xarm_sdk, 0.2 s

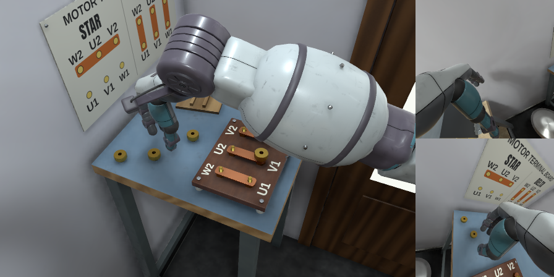R 822 -288 91, -1 1 -100, 83 -56 -1, 35, tips 21 30 153, 34 85 155, 9 86 154. L 825 151 329, 0 0 -100, -100 0 0, 119, tips 21 13 152, 30 -130 154, 6 -130 154. Base. Camera 518 105 570, 33 -62 -71, -90 -43 -4
right.set_servo_cartesian([822.3, -288.1, 91.4, -179.3, -0.5, 56.1])
right.set_gripper_position(252)
right.move_thumb(20.9, 29.8, 153.0)
right.move_index(33.9, 85.3, 154.6)
right.move_middle(9.1, 85.6, 154.4)
left.set_servo_cartesian([825.2, 151.3, 329.4, 180.0, 0.1, -90.0])
left.set_gripper_position(850)
left.move_thumb(21.4, 13.5, 151.9)
left.move_index(30.0, -129.6, 153.6)
left.move_middle(5.8, -130.1, 154.5)
base.move(0.0, 0.0, 0.0)

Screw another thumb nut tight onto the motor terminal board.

right.set_servo_cartesian([866.3, -273.2, 91.4, -180.3, -0.6, 46.6])
right.set_gripper_position(250)
right.move_thumb(21.1, 29.9, 153.0)
left.set_servo_cartesian([825.0, 151.3, 329.6, 180.0, 0.0, -90.0])
base.move(0.0, -0.1, 0.0)
